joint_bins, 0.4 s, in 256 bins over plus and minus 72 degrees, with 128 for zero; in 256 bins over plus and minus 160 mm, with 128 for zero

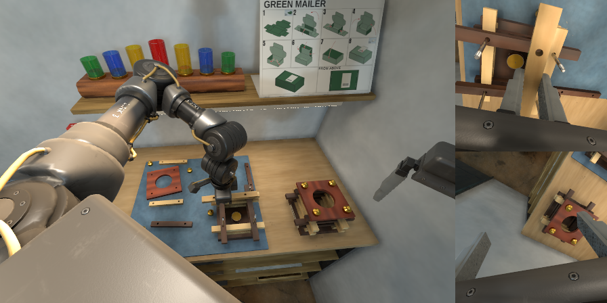R joints 147 19 -125 126 -49 36 -156, 404 -157 468, 0 0 -100, 20 98 0, 110. L joints 90 33 -111 132 -77 -22 135, 401 230 186, 14 3 -99, 79 59 13, 19. Torso joints 924. Base. Head 32 46. Camera 120 43 761, 59 37 -72, 53 -85 0

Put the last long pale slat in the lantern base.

127 127 128 128 128 127 128 255 133 113 119 128 141 138 140 25 130 128 128 128 128 128
